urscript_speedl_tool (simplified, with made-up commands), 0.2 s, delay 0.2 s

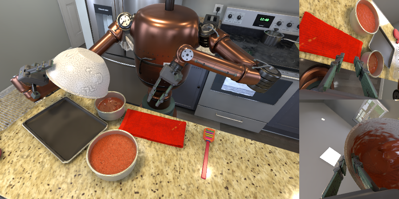R -343 349 521, 80 -53 -28, 59 68 43, 18. L 49 576 592, -47 83 -31, -88 -41 24, 37. Camera 712, 3 70 72, 100 -4 0

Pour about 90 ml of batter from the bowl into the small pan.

right: speedl(in_tool([0.030, 0.000, -0.034, 0.15, -0.01, 0.14]), a=5)
right: rq_move(254)
left: speedl(in_tool([0.000, 0.000, 0.000, 0.00, 0.00, 0.00]), a=5)
left: rq_move(186)
